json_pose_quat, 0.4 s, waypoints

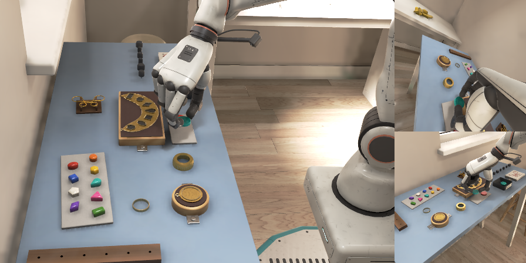R 528 -66 52, 6 3 -100, 57 82 6, 14, tips 25 41 155, 25 88 157, 9 64 91, -14 60 81, -31 59 73. Base. Camera 596 865 684, -9 -81 -57, -100 6 8
{"arm": {"position": [0.528, -0.066, 0.052], "rotation": [0.022, 0.302, 0.953, 0.025], "gripper": 0.014, "thumb": [0.025, 0.041, 0.155], "index": [0.025, 0.088, 0.157], "middle": [0.009, 0.064, 0.091], "ring": [-0.014, 0.060, 0.081], "little": [-0.031, 0.059, 0.073]}, "base": [0.000, 0.000, 0.000]}

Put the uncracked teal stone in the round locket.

{"arm": {"position": [0.525, -0.014, 0.080], "rotation": [0.143, 0.308, 0.940, 0.047], "gripper": 0.000, "thumb": [0.025, 0.047, 0.153], "index": [0.026, 0.083, 0.155], "middle": [0.009, 0.064, 0.090], "little": [-0.030, 0.059, 0.073]}}
